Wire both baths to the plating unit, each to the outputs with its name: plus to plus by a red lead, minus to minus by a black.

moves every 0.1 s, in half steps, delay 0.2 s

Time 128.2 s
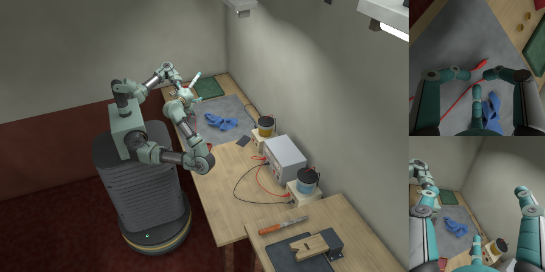C542 R468701572533507594594501466142t500418647i571541647m429541647e479746479 L449811661501585553500447585025t500520633i518490632m482490633e416740689

L503534530
L502532529
L500524520
L500520513t500496500i497502501m504502500
L498514507t500495500i496502501m504503500
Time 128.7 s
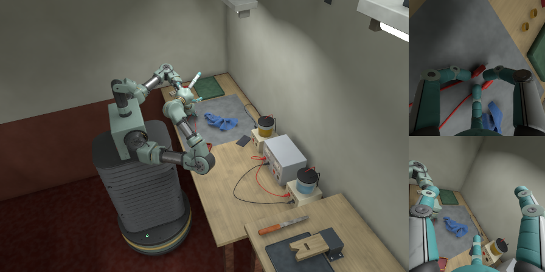C542 R468701572533507594594501466142t500418647i571541647m429541647e479746479 L450818667500585553501447585025t500520633i518490632m482490633e414744691

L497508502t500495500i496502500m505503500
L498504501t500496500i495503500m505503500
Lt500496500i495503500m505502500
L497502500t500496500i495503500m505502500
Lt500496500i495503500m505502500
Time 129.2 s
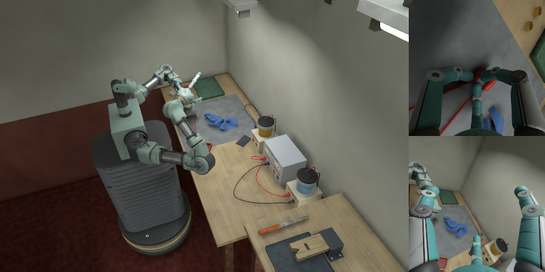C542 R468701572533507594594501466142t500418647i571541647m429541647e479746479 L450820668500585553501447585012t500514633i512493633m488494633e413745692

Lt500501500i499500499m505502500
L498502501500500500500t500499499i497502498m503501498
Lt500496498i493503495m506503495
Li493504495m506502495
Lt500496498i492504495m506503495
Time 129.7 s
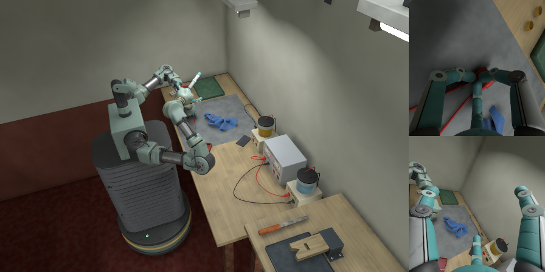C542 R468701572533507594594501466142t500418647i571541647m429541647e479746479 L450820668500585553501447585006t500512632i510495633m491496633e413746691

Lt500497499i491504494m507503495
Li491505493m508503494
Lt500498500i491504493m509503494
Lt500498499i490504493m510504493
Lt500497499i490504493
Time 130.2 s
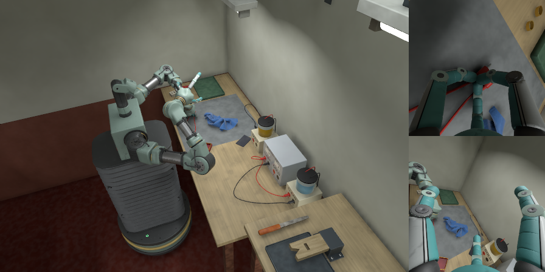C542 R468701572533507594594501466142t500418647i571541647m429541647e479746479 L450820668500585553501447585002t500507629i509497633m491497632e413746692

hold
hold
hold
L496492501
L496484501
